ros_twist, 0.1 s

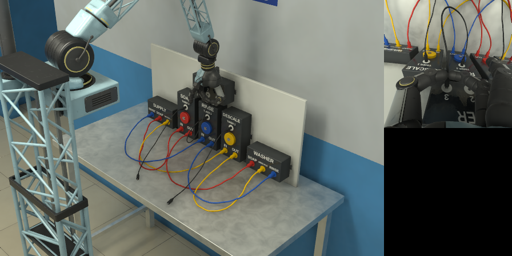R 697 -78 310, 14 1 -99, -8 100 0, 0, tips 0 -12 159, 30 95 176, 0 9 162, -30 95 177. Camera -898 -1564 1382, 62 62 -48, 71 -71 0

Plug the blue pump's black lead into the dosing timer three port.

twist: {linear: {x: 0.001, y: -0.001, z: 0.005}, angular: {x: 0.01, y: -0.04, z: 0.00}}
gripper: {position: 0.000}
thumb: {thumb_x: 0.000, thumb_y: 0.019, thumb_z: -0.018}
index: {index_x: 0.000, index_y: 0.000, index_z: 0.000}
middle: {middle_x: 0.000, middle_y: -0.020, middle_z: -0.028}
ring: {ring_x: 0.000, ring_y: 0.000, ring_z: 0.000}
